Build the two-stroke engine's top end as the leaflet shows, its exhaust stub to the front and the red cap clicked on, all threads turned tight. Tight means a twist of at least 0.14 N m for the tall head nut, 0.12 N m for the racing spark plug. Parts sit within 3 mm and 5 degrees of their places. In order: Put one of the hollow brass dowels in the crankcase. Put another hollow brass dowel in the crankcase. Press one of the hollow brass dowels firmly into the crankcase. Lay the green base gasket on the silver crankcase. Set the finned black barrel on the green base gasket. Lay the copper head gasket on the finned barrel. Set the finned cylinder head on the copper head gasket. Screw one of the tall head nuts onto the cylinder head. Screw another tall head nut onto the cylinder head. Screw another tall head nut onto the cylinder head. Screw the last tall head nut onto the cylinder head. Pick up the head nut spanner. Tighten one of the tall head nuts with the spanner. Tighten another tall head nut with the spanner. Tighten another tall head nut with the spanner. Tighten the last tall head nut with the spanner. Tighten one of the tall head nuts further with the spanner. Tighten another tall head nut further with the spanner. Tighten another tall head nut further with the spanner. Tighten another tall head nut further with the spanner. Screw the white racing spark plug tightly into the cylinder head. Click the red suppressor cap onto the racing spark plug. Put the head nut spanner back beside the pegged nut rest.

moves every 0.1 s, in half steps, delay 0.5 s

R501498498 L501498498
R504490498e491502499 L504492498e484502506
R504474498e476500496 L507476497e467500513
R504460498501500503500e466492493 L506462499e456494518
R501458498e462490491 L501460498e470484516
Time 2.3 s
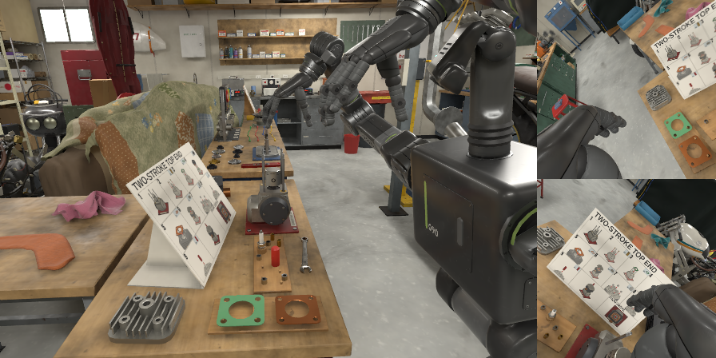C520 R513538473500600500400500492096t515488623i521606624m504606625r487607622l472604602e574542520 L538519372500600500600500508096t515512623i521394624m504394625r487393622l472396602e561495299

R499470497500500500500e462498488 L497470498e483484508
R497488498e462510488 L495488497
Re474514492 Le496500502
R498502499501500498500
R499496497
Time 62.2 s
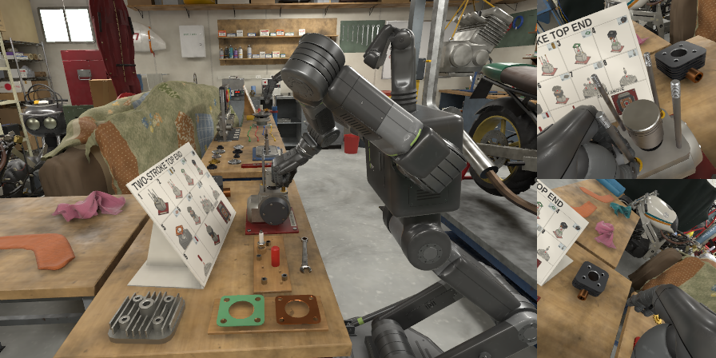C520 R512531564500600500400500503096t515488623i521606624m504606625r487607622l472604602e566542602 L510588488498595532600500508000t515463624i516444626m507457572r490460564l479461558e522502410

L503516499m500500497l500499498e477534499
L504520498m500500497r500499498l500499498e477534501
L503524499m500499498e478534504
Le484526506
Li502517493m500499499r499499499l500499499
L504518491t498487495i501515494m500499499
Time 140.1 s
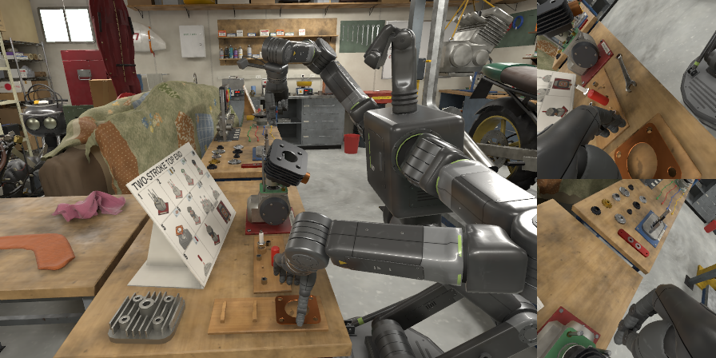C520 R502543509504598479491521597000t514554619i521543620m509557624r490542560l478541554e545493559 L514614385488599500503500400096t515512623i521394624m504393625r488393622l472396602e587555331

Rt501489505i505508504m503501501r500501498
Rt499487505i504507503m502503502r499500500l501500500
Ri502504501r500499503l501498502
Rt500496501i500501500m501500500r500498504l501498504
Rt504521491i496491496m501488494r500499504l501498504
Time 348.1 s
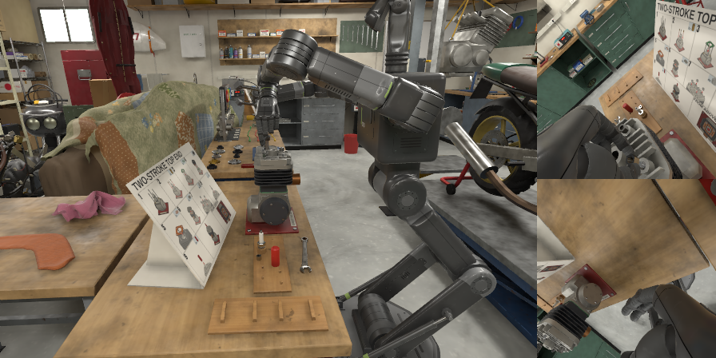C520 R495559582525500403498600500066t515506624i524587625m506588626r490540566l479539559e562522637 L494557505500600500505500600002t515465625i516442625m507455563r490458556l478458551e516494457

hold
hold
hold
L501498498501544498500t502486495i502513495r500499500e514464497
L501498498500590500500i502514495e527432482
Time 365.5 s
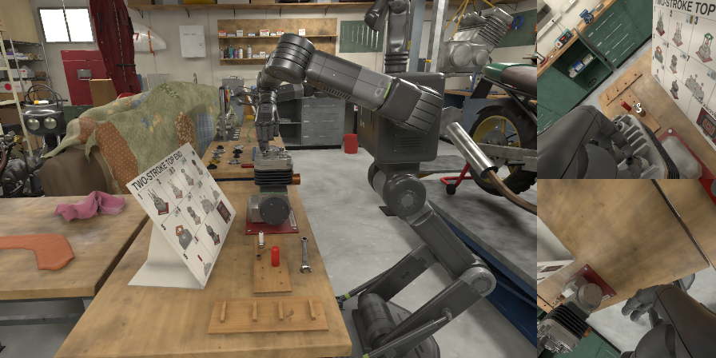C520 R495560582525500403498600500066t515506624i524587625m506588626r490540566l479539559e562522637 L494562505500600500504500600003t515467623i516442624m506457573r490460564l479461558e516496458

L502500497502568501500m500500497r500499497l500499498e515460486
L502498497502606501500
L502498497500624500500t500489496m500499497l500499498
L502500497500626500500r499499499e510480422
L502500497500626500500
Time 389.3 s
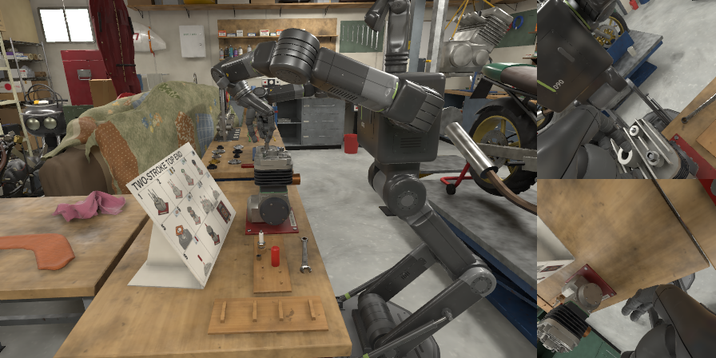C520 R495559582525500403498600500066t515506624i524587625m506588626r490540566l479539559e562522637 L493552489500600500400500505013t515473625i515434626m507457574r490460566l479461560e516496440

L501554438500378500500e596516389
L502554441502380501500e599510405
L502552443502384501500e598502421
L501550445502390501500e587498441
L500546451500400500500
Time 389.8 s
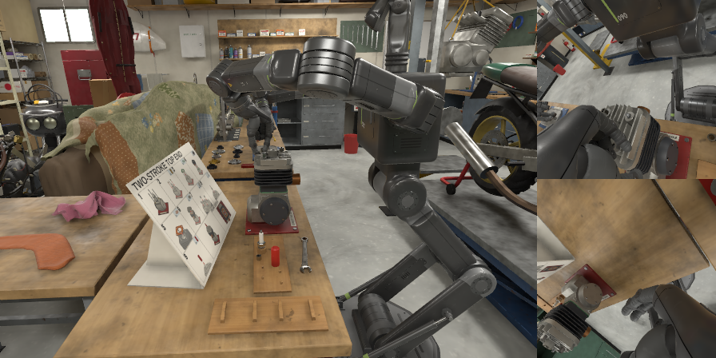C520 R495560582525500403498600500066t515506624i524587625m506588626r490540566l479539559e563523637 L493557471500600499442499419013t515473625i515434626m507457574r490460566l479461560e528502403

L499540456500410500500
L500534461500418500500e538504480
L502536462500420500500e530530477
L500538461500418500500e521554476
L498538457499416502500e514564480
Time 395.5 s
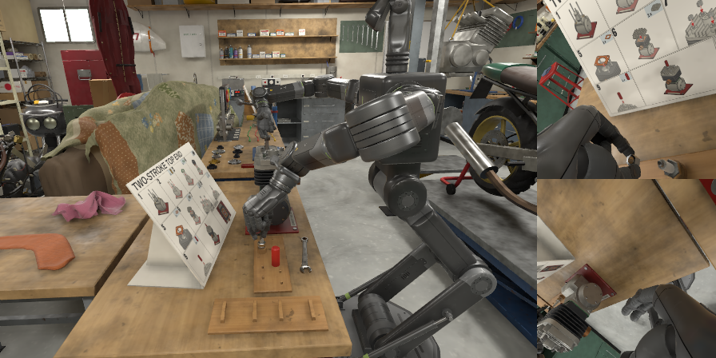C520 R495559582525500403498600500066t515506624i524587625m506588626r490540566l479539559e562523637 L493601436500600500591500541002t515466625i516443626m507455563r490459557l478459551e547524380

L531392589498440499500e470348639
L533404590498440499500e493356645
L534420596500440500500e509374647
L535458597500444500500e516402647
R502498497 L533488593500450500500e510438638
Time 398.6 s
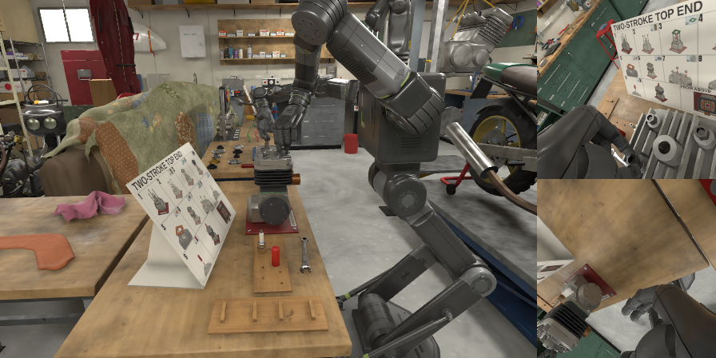C520 R496559582525500403498600500066t515506624i524587625m506588626r490540566l479539559e562522637 L510562488500600501566499575002t515466624i516443626m507455563r490457556l478458551e529474439

L505500496502606501500e544538407
L505500496500592500500
L504500498500584500500
L504500498500580500500
L502500497503578499500e496558463
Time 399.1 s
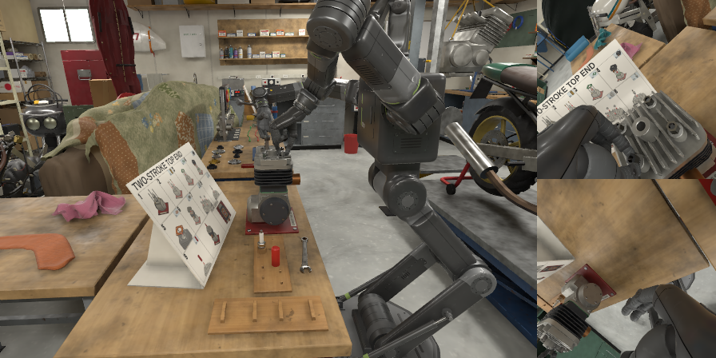C520 R495559582525500403498600500066t515506624i524587625m506588626r490540566l479539559e563523637 L510562489500600500599500483001t516465624i516442626m507455563r490457556l478458551e535480412

L502498497503578499500e481584468
L503500495503580499500
L505500496500584500500
L505500496500590500500
L505500496498602499500
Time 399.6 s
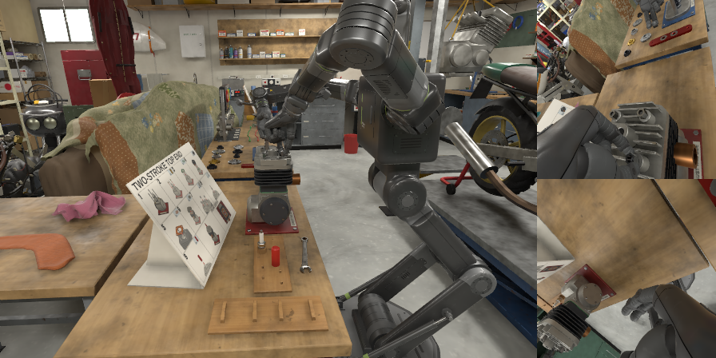C520 R495560582525500403498600500066t515506624i524587625m506588626r490540566l479539559e563523637 L510562489500600500560500420000t515464624i516441627m507455563r490457556l478458551e542489396

L503500495500614500500e438542555
L505500496500624500500
L505498496500626500500
L505498496498626499500e435516598
L503498495498628499500
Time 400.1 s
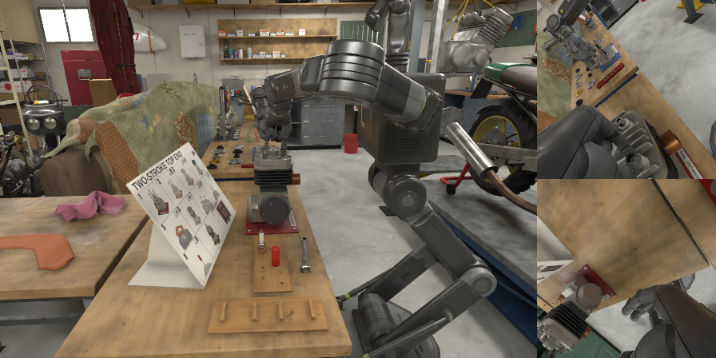C520 R495560582525500403498600500066t515506624i524587625m506588626r490540566l479539559e563523637 L510562489499600500497500400000t515464624i516441627m507455563r490457556l478458551e536506393

L503498495497628501500e452496605
L503500495497626501500t505486495i503518493e463490600
L503498495498626503500e478454596
L502498497498626503500e494422590
L502498494499600502500e505418571
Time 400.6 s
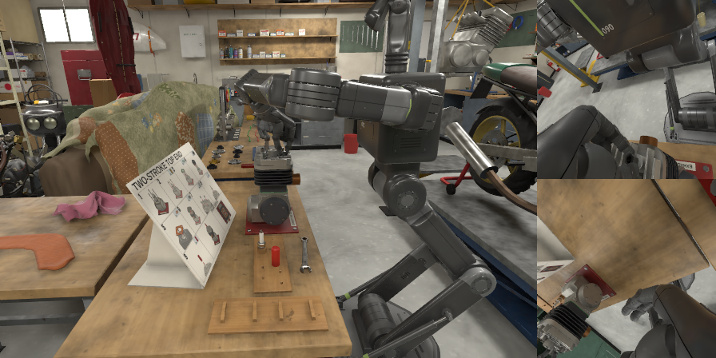C520 R495560582525500403498600500066t515506624i524587625m506588626r490540566l479539559e563522637 L510562489499600502416500446000t514464624i516442627m507455563r490457556l478458551e521514409

L501498496497554501500
hold
L499498494i501515495
hold
Lt503488497i502511497
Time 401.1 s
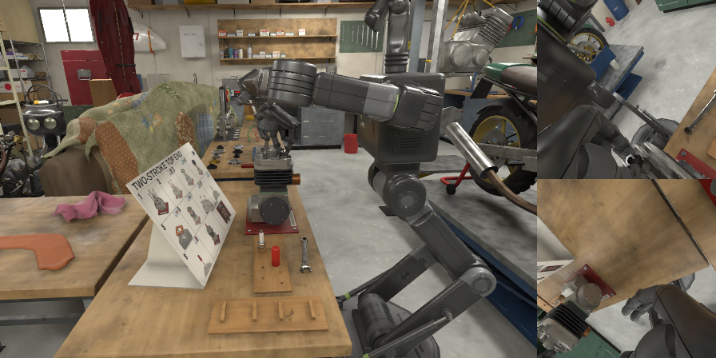C520 R495559582525500403498600500066t515506624i524587625m506588626r490540566l479539559e563522637 L511562489500600502410499544002t515466624i517443626m507455563r490457556l478458551e514507431

Lt501497499i501503499
Lt501501500i501500500
Lt501501500i501499500
Lt501501500i500498500
Lt501502500i500497499
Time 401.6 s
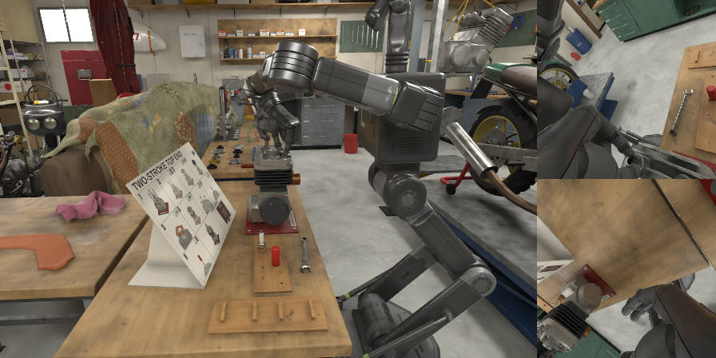C520 R495560582525500403498600500066t515506624i524587625m506588626r490540566l479539559e562522637 L511562489500600500423500564002t515466625i516443626m507455563r490457556l478458551e515501436

L503498499500500500500t500505499i499494499m500500502r500501502l500501501
Lt500503499m500501505l500501503
Lt499500500i499497500m500501504r500502506l500502506
Lt500498500i499499500m500501507r500501504l501501505
Lm499500504l500500502
Lm499499504r500500502l500500502
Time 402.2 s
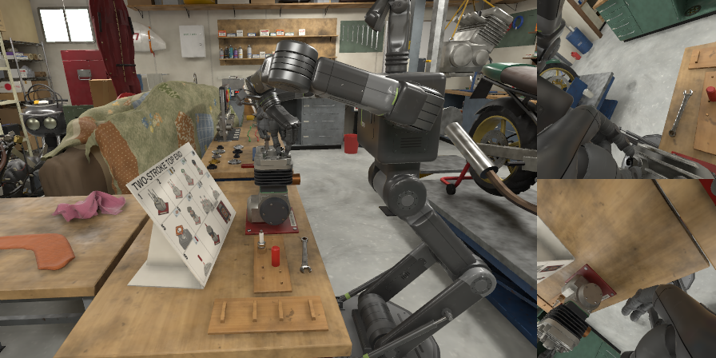C520 R495559582525500403498600500066t515506624i524587625m506588626r490540566l479539559e562522637 L510562488500600500423500564007t515470625i517441626m507455563r490457556l478458551e515501435

L502498497500490500500m500500502
L502498497502450501500m500500502r500500502
L502498497502408501500m500500502r500500502l501500502e509502455
L502498497500380500500m500500502r500500502
L502498497501374498500e527496419
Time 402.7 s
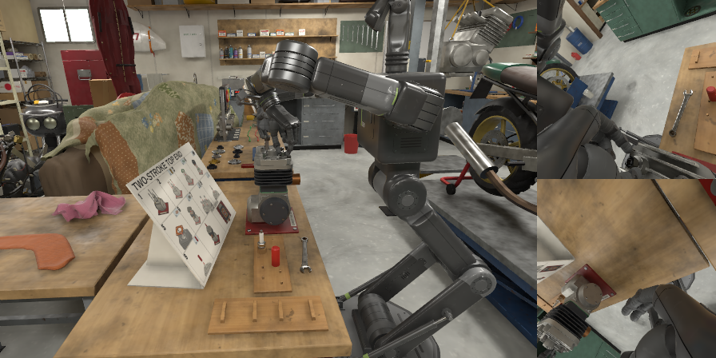C520 R495559582525500403498600500066t515506624i524587625m506588626r490540566l479539559e563522637 L510562488500600500423500564009t515470624i515436626m506457571r490459562l478460556e515501436

L501498498501374498500r500500501e535494410
L501498498503374499500
L503498499501376498500
L504498498502374501500
L502498497500374500500
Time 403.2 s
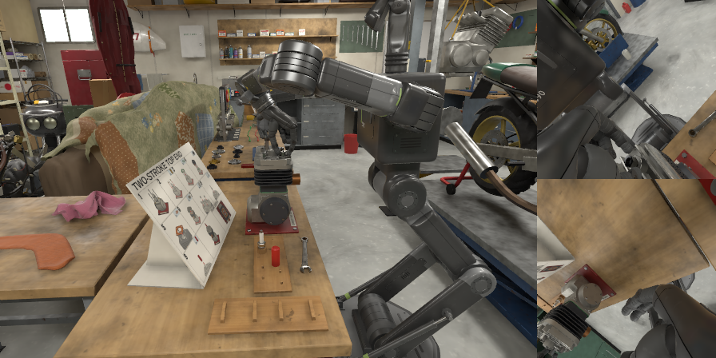C520 R495560582525500403498600500066t515506624i524587625m506588626r490540566l479539559e563522637 L510562488499600500401499510009t515470624i515436626m506457574r490459565l479461559e516502428

L502496497502376501500e574458432
L503498499503382499500
L503496499502390501500e568410489
L503496499502410501500
L503496499502436501500
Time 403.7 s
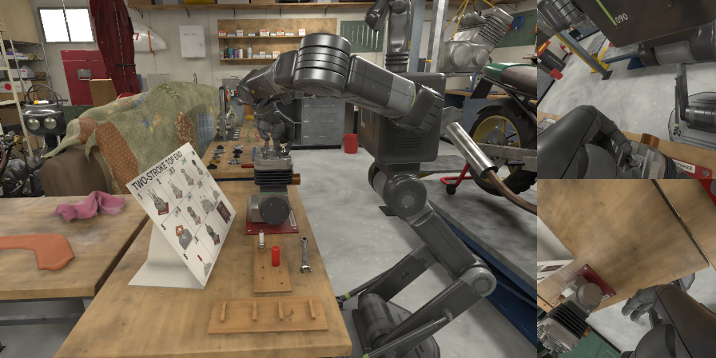C520 R495559582525500403498600500066t515506624i524587625m506588626r490540566l479539559e563522637 L510562488500600500440500420009t515470624i515436626m506457574r490459566l479460559e526501406

L503498499501454498500
L501500498501462498500e533418559
L499498497500462500500e535416570
L501498496499462502500e530434562
L504498498500462500500e521460541
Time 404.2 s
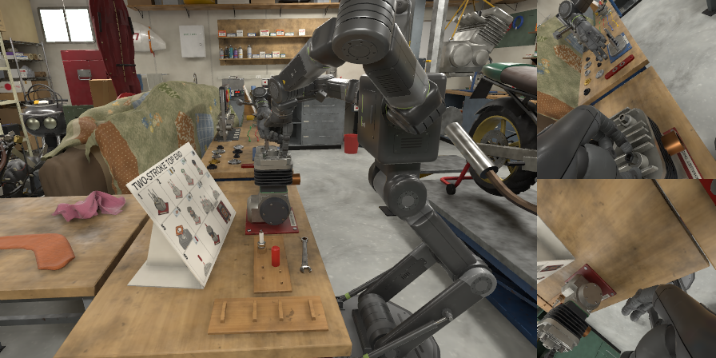C520 R496559582525500403498600500066t515506624i524587625m506588626r490540566l479539559e563522637 L510562488499600500522500403009t515470624i515436626m506457574r490459566l479460559e542485398

L502498497500460500500e511476527
L501498498501458498500e499494509
L498498499500456500500e487514491
L498500499500456500500e478530480
L499498497502456501500e474532482
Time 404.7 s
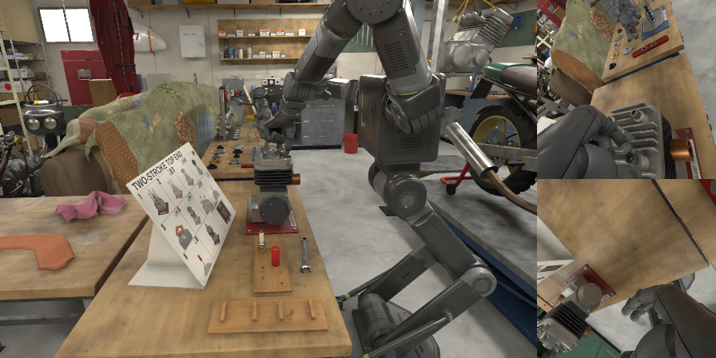C520 R496560582525500403498600500066t515506624i524587625m506588626r490540566l479539559e562522637 L511562488500600500552500414009t515470624i515436626m506457574r490459566l479460559e550467411

L501496498502448501500e467530492
L501498498500424500500e452524520
L500500500501398498500
L500500500501380498500
L500498500500374500500e476460638
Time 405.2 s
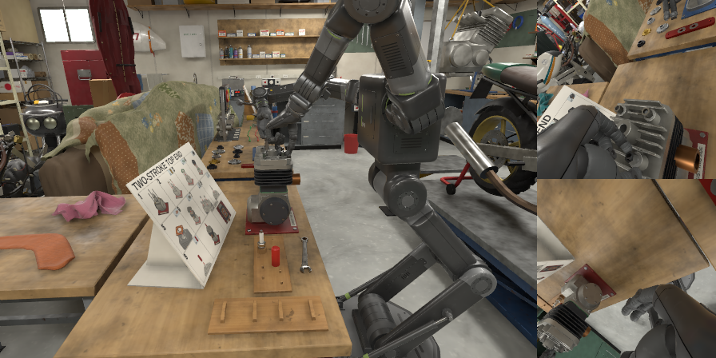C520 R496560582525500403498600500066t515506624i524587625m506588626r490540566l479539559e562523637 L511562488500600500577500437009t515470624i515436626m506457574r490459566l479460559e549467412

L501498498498372499500e468484628
L501498498498374499500e448522598
L503500495499374497500
L502502494499374497500i500501500
L502500497498372499500t500496499i500505499m500500499
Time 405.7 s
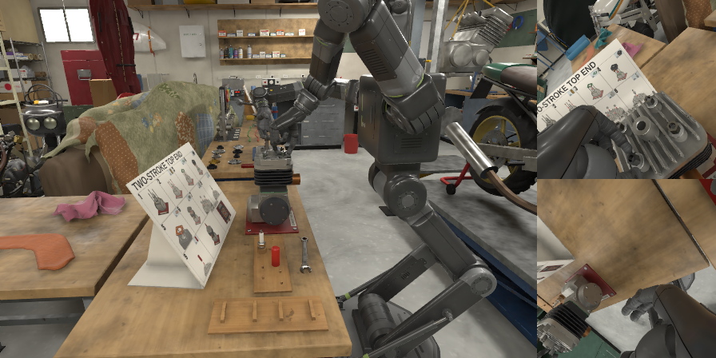C520 R495559582525500403498600500066t515506624i524587625m506588626r490540566l479539559e563522637 L510562488500600502600500505009t515470624i515436626m506457574r490459566l479460559e540470420

L503498499500384500500t500498500i500503500m500499500
L500500500500424500500t500496500i500505500
Li500504500m500500501
Lt500497500i501505500
L502500497500512500500t500499500i500502500
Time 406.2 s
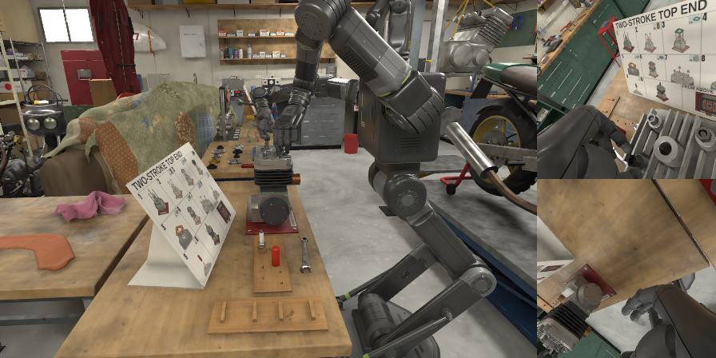C520 R495559582525500403498600500066t515506624i524587625m506588626r490540566l479539559e562522637 L510562488500600501547499588009t515470624i515436626m506457574r490459566l479460559e531472443

L501500498500552500500t501493498i501506498m500500498r500500499l500500499
L501500498500592500500t502488496i502511496m500500497r500500497l500500497
L502498497499618502500t501486495i502513495m500500497
L502498497501624503500t501486496i502514495m500500497r500500497l501500497e520486431
L502498497502626501500m500500497r500500497
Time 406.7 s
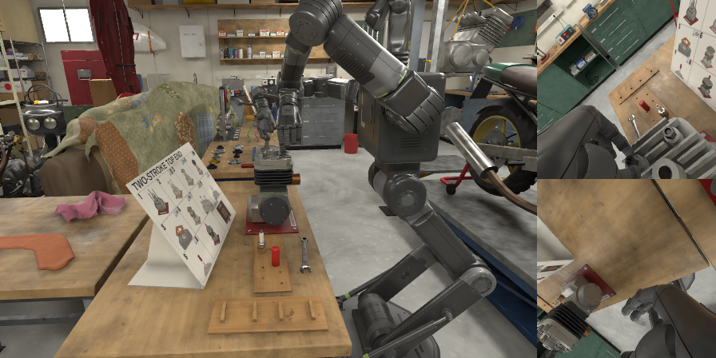C520 R495559582525500403498600500066t515506624i524587625m506588626r490540566l479539559e562522637 L510562489500600501505499600004t515468624i516442626m506457575r490459566l479460559e528474449

L502498497500628500500m500500497l501499498
L502498497500626500500m500500497r500500497l500500498e522524377
L502498497502626501500
L502498497502622501500t499487496m500500497r499499497l500500498e537546365
L502498497502616501500
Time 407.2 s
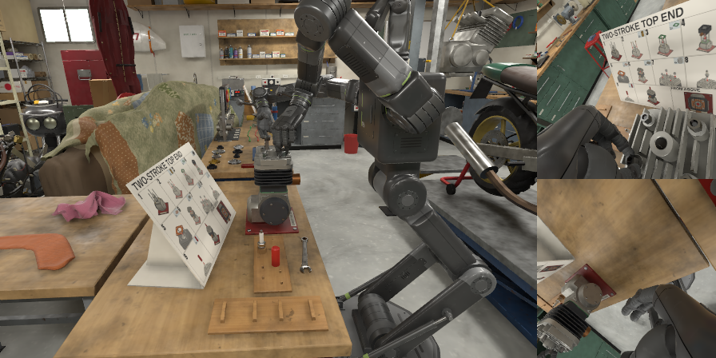C520 R495560582525500403498600500066t515506624i524587625m506588626r490540566l479539559e562522637 L510562489500600501575500567002t516466624i516443625m507456571r490459562l479460556e530472441

L502498497502602501500m500500497l500499498e542532415
L502498497500588500500
L503498495500578500500m500499498r500499499l500499499
L502498497500576500500e508538460
L501498496503574499500e493568457
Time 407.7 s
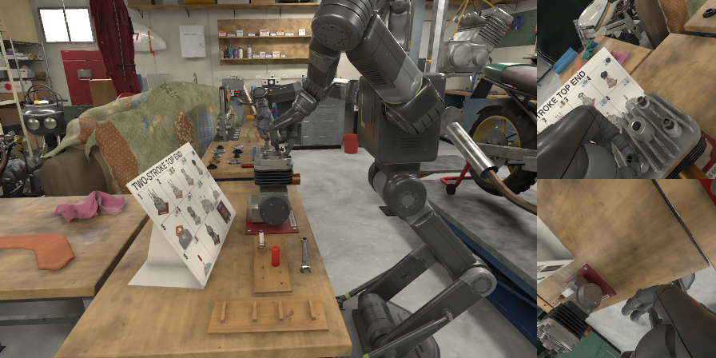C520 R495559582525500403498600500066t515506624i524587625m506588626r490540566l479539559e562522637 L510562489500600500596500472001t516465624i516442626m507456566r490459558l479460553e536479412

L501498496503572499500e478594461
L501498496501574498500e468608469
L501498496501584498500e457618488
L501498496499596497500e447614510
L501498496499608497500
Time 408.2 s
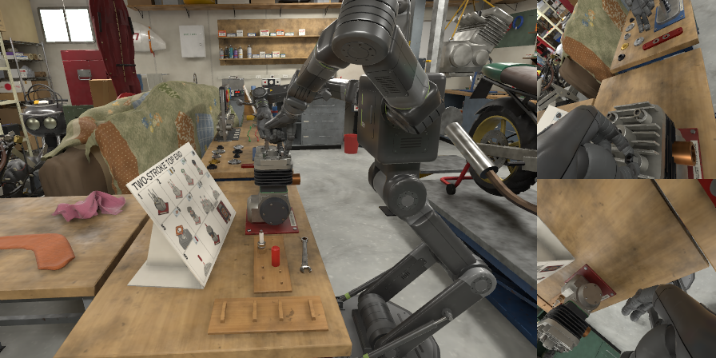C520 R495560582525500403498600500066t515506624i524587625m506588626r490540566l479539559e563522637 L510562489499600499554500416001t515464624i516442626m507455563r490458557l478459551e543486397

L501498496499618497500
L502498497501624498500
L502498497501626498500e435524588
L502498497499628497500e437506602
L501496498498628499500e446492604
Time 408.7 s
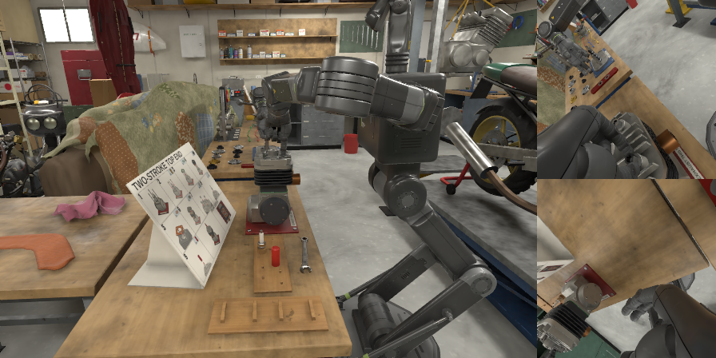C520 R496559582525500403498600500066t515506624i524587625m506588626r490540566l479539559e563523637 L510562489499600500489500401001t515464624i516441626m507455563r490458556l478459551e535510392

L501496498500628500500e455486605
L502498497499626502500t501489496i503517493m500500499r500499499e467472598
Re500502500 L502496497499626502500e480438593
L502498497499624502500i503516494e495410589
L501496498500592500500e505418564
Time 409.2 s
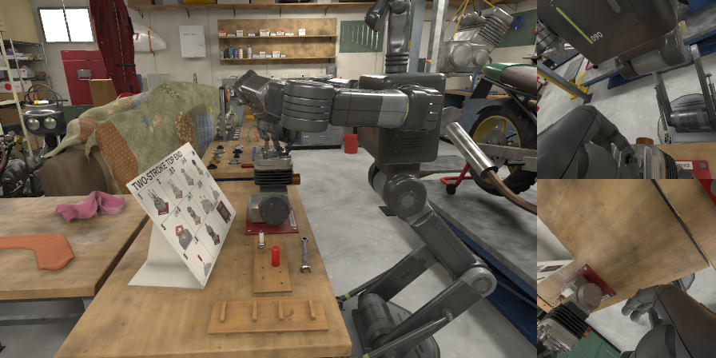C520 R495560582525500403498600500066t515506624i524587625m506588626r490540566l479539559e562523637 L510562489500600501410500457001t514464624i516441626m507455563r490458556l478459551e520519409

L501496498500548500500
L501496496500514500500t503487496i502514495
hold
hold
Lt502491498i502509497
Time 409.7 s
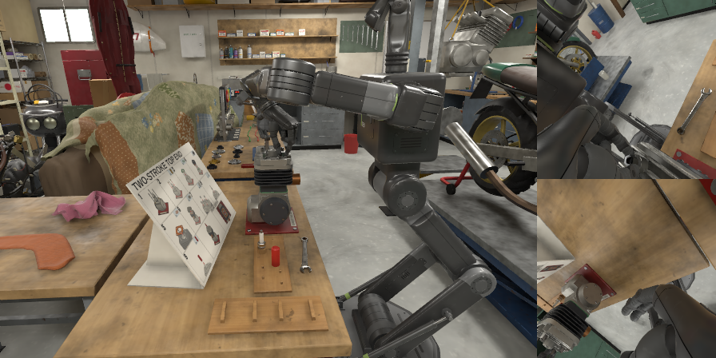C520 R495559582525500403498600500066t515506624i524587625m506588626r490540566l479539559e563523637 L510562489500600501416499555002t514466624i516443625m507455562r490457556l478459551e513509431

Lt500498499i500502499
Lt500501500i500499500
Lt500501500i500499500
Lt500502500i500498500
L503498499i500498500
Lt500503500i499497500
Lt501502500i499496500m500501504r500501504l500501501
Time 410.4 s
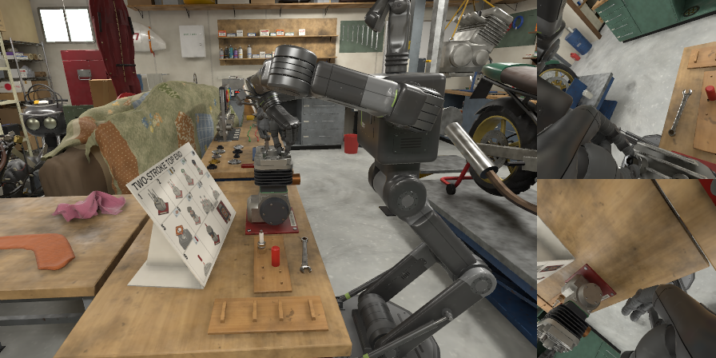C520 R495559582525500403498600500066t515506624i524587625m506588626r490540566l479539559e563523637 L510562489500600500424500565003t514467624i516442626m507455562r490457556l478459551e514503435

Lt501501500l501502505
Lt501500500m500501508r500503504
Lm499500505r500501505l500501503
Lr500501505l500500502
L502498497500486500500m500500502r500500504l500500502e504484501
L502498497500444500500m500500502e511474484
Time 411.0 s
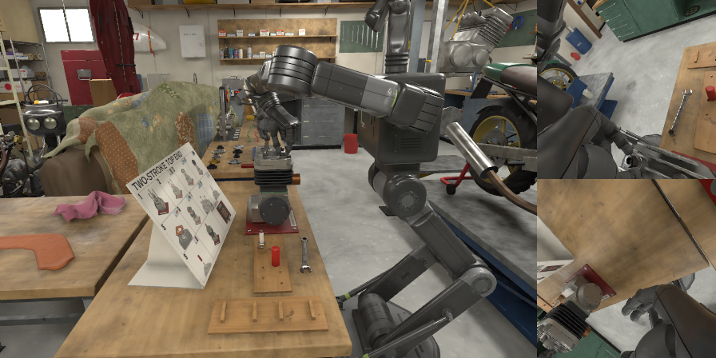C520 R495560582525500403498600500066t515506624i524587625m506588626r490540566l479539559e563523637 L510562489500600500423500564009t514470624i515438626m507455563r490458557l478459551e514503435

L501498498502404501500m500500502r500500501l501500502
L501500498502378501500m500500502r500500501
L502498497501376498500m500500502e523506417
L503498495501374498500m500500502l500500501
L502498497501374498500e544494404
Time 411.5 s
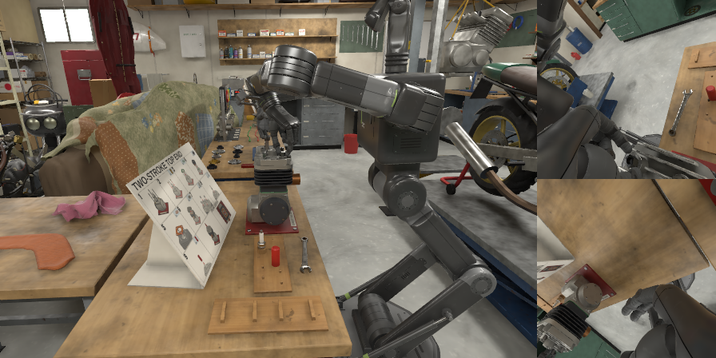C520 R495559582525500403498600500066t515506624i524587625m506588626r490540566l479539559e563523637 L510562489500600500422500563010t515470624i515436626m506456571r490460565l478461557e514503435

L504498498501374498500
L501496498502374501500
L501498498502374501500e571468418
L501498498502376501500
L504498498502378501500e575422469
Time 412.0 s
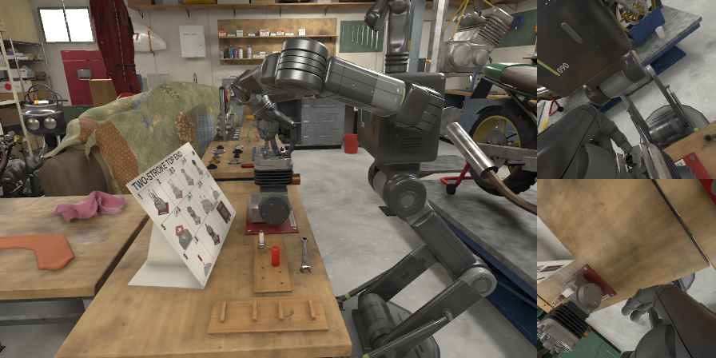C520 R495559582525500403498600500066t515506624i524587625m506588626r490540566l479539559e563523637 L510562489500600500403500478009t515470624i515436626m506457574r490460566l479461559e519501420

L506496499502386501500
L504496501503414499500
L503496499503442499500e541412543
L500498500500460500500
L499498497500464500500e533424559
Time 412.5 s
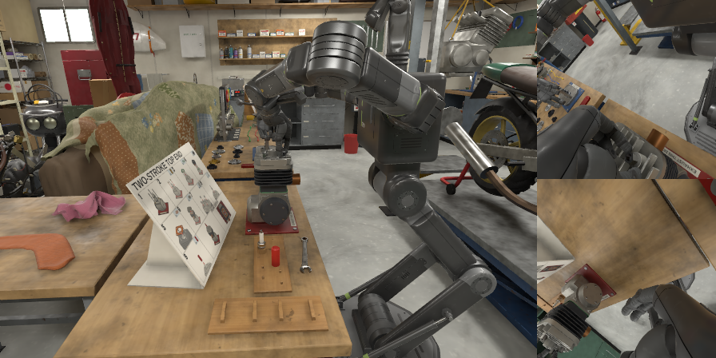C520 R495559582525500403498600500066t515506624i524587625m506588626r490540566l479539559e563523637 L510562488500600500469500405009t515470624i515436626m506457574r490460566l479461560e533496400

L499500497500464500500e527442552
L501498496500464500500e521462536
L502498497500464500500e514474526
L502498497500462500500e510480521
L503500499500458500500e499496509
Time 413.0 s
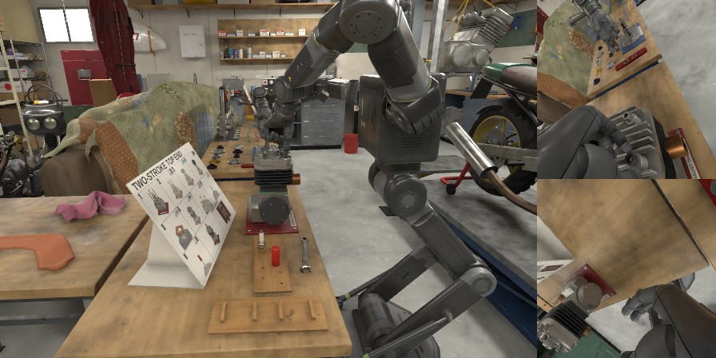C520 R496559582525500403498600500066t515506624i524587625m506588626r490540566l479539559e563523637 L510562489500600501533501406009t515470624i515436626m506457574r490460566l479461560e546474405

L500498500500456500500e488516489
L498496499502456501500e479530478
L499498497500456500500e474530482
L499498497500450500500e467530492
L501500498501426498500e452528518
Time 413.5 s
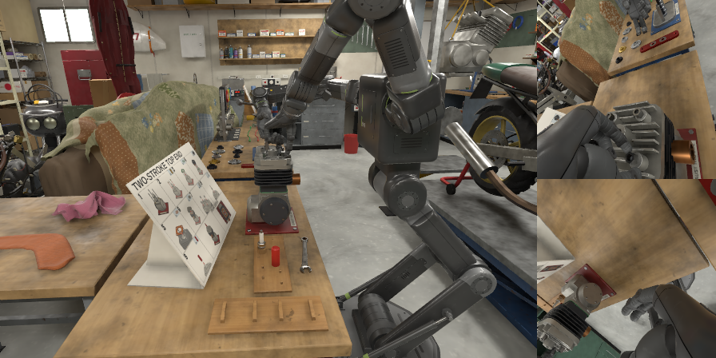C520 R496559582525500403498600500066t515506624i524587625m506588626r490540566l479539559e563523637 L511562488500600500559500419009t515470624i515436626m506457574r490460566l479461560e551465413

L500498500501400498500
L500498500500382500500
L500498500499376502500
L501498498499374502500e467484626
L501498498500374500500e451522597
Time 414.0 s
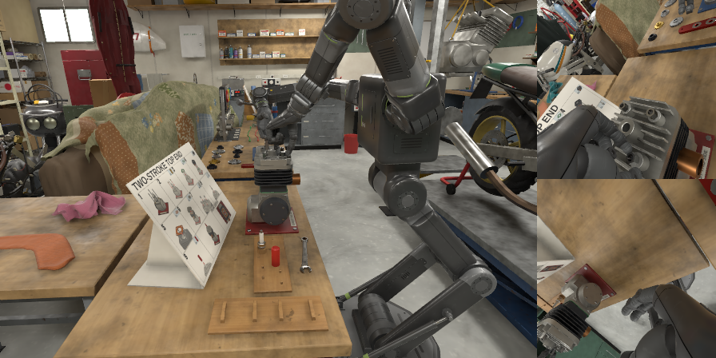C520 R496559582525500403498600500066t515506624i524587625m506588626r490540566l479539559e563523637 L510562488500600500584500446009t515470624i515436626m506457574r490460566l479461560e546470410

L502500497499374497500
L502502494499374497500i500502500
L502500497499374497500t501495499i501506499m500500499r500500499l500500499
L503498499500382500500t500498500i500503500m499500500r499500500l501500500
L503498499500418500500t500496500i500505500m499500500r499500500
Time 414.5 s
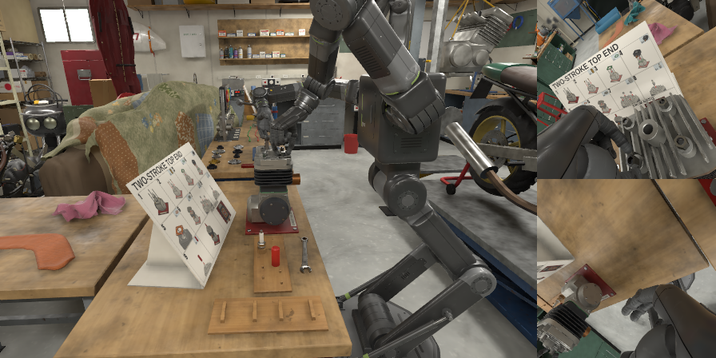C520 R496560583525500403498600499066t515506624i524587625m506588626r490540566l479539559e563523637 L510562489499600501594500533009t515470624i515436626m506457574r490460566l479461560e537468432

L501500496t500497500i500504500m500500501r500500501l500500501
Lt500496500i501506500
L502500497500508500500t501497499i501504499
L501500498500546500500t501491497i501508497m500500497r500500497l500500498
L501500498500590500500t502485495i502512495l501500497
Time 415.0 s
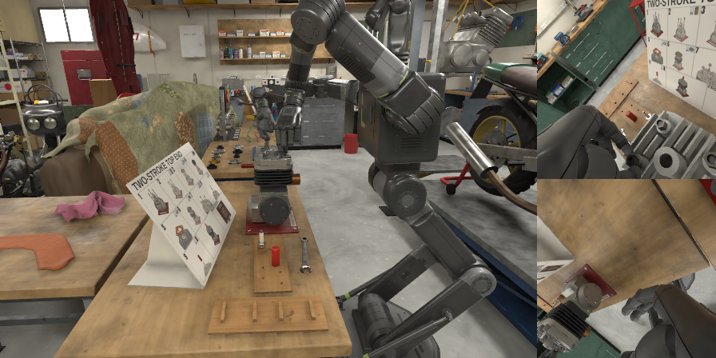C520 R495559582525500403498600500066t515506624i524587625m506588626r490540566l479539559e563523637 L510562489500600501521499598005t515468624i516440625m506457574r490460566l479461559e529474448

L501498498500618500500i502513495m500500497r500500497
L502498497502626501500t501485496i502514495m500500497r500500497l501499497e518488432
L502498497502626501500m500500497r500500497
L502498497502626501500m500500497r500500497l500500498
L502500497499626502500m500500497r500500497l500500498e522522379
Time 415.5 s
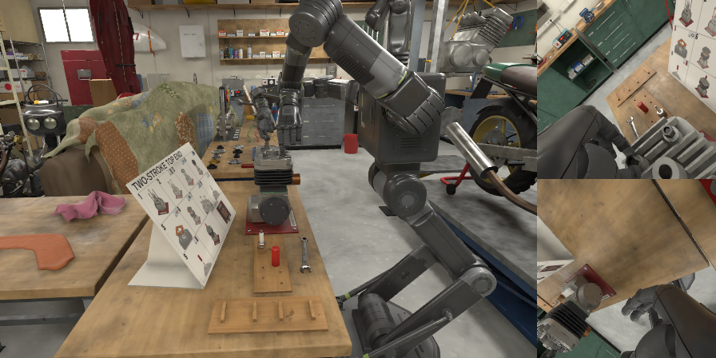C520 R495559582525500403498600500066t515506624i524587625m506588626r490540566l479539559e563523637 L510562489500600500514500599003t515467624i516443626m506457574r490460566l478461559e528475449

L502500497499626502500
L502500497500622500500t500487495m500500497r500499497l500499498e536546370
L502500497503616499500
L502498497502602501500i503515494m500500497l500499498e542534410
L503498495502588501500
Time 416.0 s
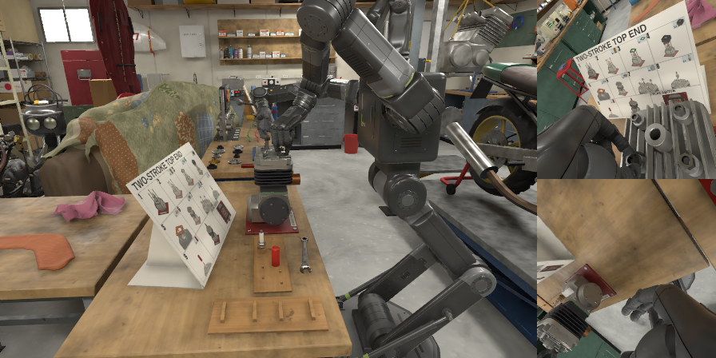C520 R496559582525500403498600500066t515506624i524587625m506588626r490540566l479539559e563523637 L510562489500600501591499542001t516465624i516443626m506456569r490460561l479460555e531473431

L502498497500580500500t499488496m500499498r500499499l500499499
L502500497501576498500
L501498496501572498500e493562461
L501498496503572499500r499499499e479590464
L501498496501574498500e468608469
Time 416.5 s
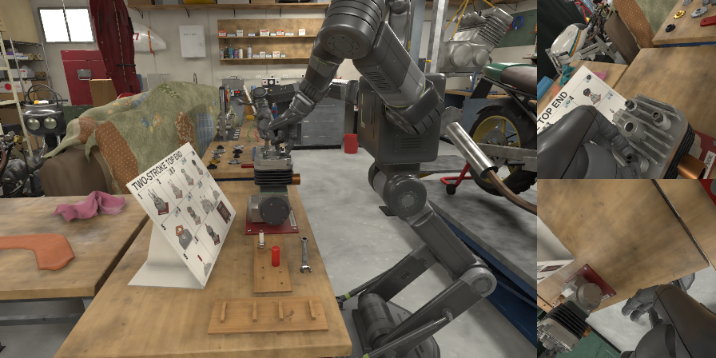C520 R495560582525500403498600500066t515506624i524587625m506588626r490540566l479539559e563523637 L510562489500600500586500449001t516464624i516442626m506456565r490459557l478459552e539483403

L501498496501582498500e460614487
L502498497499592497500e451616505
Re500496500 L501498496499604497500
L501498496499614497500
L502498497499622497500
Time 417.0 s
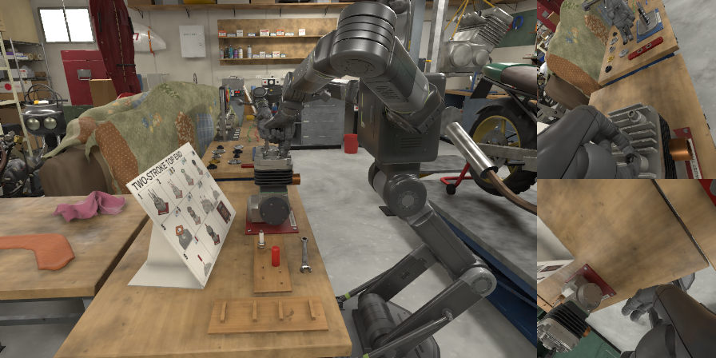C520 R495559582525500403498600500066t515506624i524587625m506588626r490540566l479539559e563523637 L510562489499600500540500408001t515464624i517442626m506455563r490458556l478458551e541494393

L502498497499626497500t502489497r500499500
L502498497499628497500e435514601
L502498497500626500500e445498601
L502498497500626500500e454486602
L502498497499626502500e464478599
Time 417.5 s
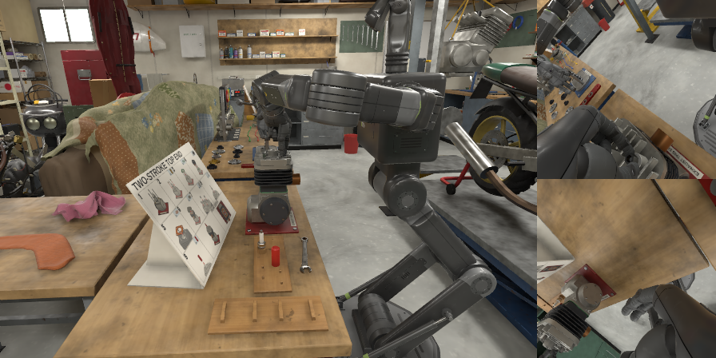C520 R495559582525500403498600500066t515506624i524587625m506588626r490540566l479539559e563522637 L510562489499600500465499407001t515464624i517441626m506455563r490458556l478458551e530515396

L502496497499626502500e476446595
L502498497499626502500e492414589
L502498497498600499500e504412568
L502498497498558499500
L501498496
